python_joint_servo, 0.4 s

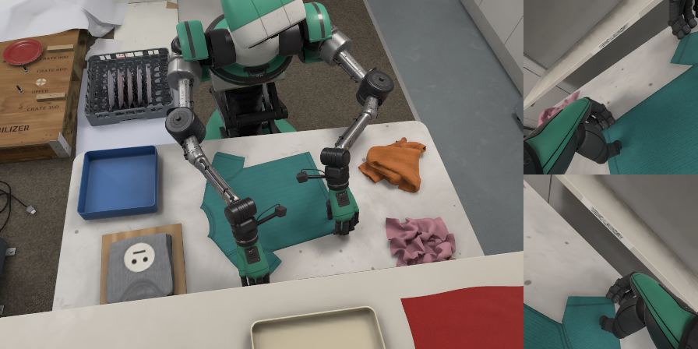R joints 108 16 -71 39 61 -61 20, 831 -164 17, 1 0 -100, 100 6 1, 32, tips 15 24 125, 21 70 126, 4 70 125, -12 71 122, -28 73 109. L joints 106 27 -77 77 51 -74 55, 735 91 15, 0 0 -100, -100 -5 0, 30, tips 15 -25 124, 21 -71 125, 4 -70 125, -12 -71 122, -28 -73 109. Torso joints 61. Base. Camera 1168 -263 1093, -51 15 -85, 25 97 2
right.servo_j([1.880, 0.282, -1.241, 0.680, 1.062, -1.057, 0.353])
right.gripper.move(0.032)
right.move_thumb(0.015, 0.024, 0.125)
right.move_index(0.021, 0.070, 0.126)
right.move_middle(0.004, 0.070, 0.125)
right.move_ring(-0.012, 0.071, 0.122)
right.move_little(-0.028, 0.073, 0.109)
left.servo_j([1.847, 0.470, -1.352, 1.350, 0.898, -1.299, 0.951])
left.gripper.move(0.030)
left.move_thumb(0.015, -0.025, 0.124)
left.move_index(0.021, -0.071, 0.125)
left.move_middle(0.004, -0.070, 0.125)
left.move_ring(-0.012, -0.071, 0.122)
left.move_little(-0.028, -0.073, 0.109)
torso.move(0.061)
base.move(0.000, 0.000, 0.000)

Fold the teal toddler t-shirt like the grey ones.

right.servo_j([1.875, 0.279, -1.240, 0.673, 1.060, -1.051, 0.350])
right.gripper.move(0.033)
right.move_thumb(0.015, 0.023, 0.125)
right.move_index(0.021, 0.070, 0.125)
right.move_ring(-0.012, 0.072, 0.122)
left.servo_j([1.845, 0.468, -1.354, 1.347, 0.896, -1.297, 0.950])
left.gripper.move(0.035)
left.move_thumb(0.016, -0.020, 0.124)
left.move_index(0.021, -0.070, 0.126)
left.move_middle(0.004, -0.071, 0.126)
